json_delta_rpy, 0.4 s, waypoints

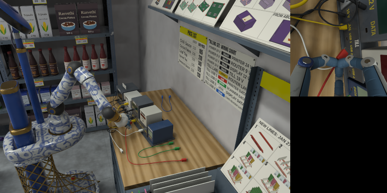R 468 -256 933, 59 36 -72, 76 -55 35, 0, tips 0 -10 134, 5 2 132, -7 5 134. Base. Camera 46 -1435 1790, 37 81 -46, 90 -43 -2

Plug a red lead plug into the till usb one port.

{"arm": {"position": {"x": 14.3, "y": 53.7, "z": -24.2}, "rotation": {"roll": 0.5, "pitch": -0.1, "yaw": -27.1}, "thumb": {"thumb_x": 0.0, "thumb_y": 10.6, "thumb_z": -7.5}, "index": {"index_x": -11.5, "index_y": -5.9, "index_z": -9.5}, "middle": {"middle_x": 14.5, "middle_y": -9.4, "middle_z": -12.5}}, "base": {"forward": 0.0, "left": 0.2, "turn_left": 0.0}}
